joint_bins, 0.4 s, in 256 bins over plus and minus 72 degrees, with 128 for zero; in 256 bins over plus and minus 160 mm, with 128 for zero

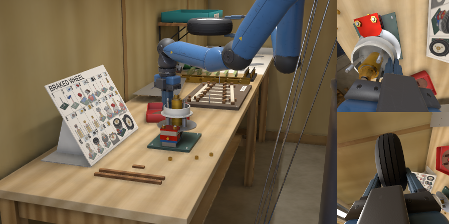R joints 84 -8 124 89 -87 26, 335 -492 401, 100 5 0, 0 0 -100, 68. L joints -34 28 67 0 -95 95, 518 -75 128, 0 0 -100, 88 -48 0, 5. Torso joints 817. Camera 179 1456 556, 21 -94 -28, -98 -21 -1

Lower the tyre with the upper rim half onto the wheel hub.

128 128 128 128 128 128 156 128 128 125 128 131 128 0 128
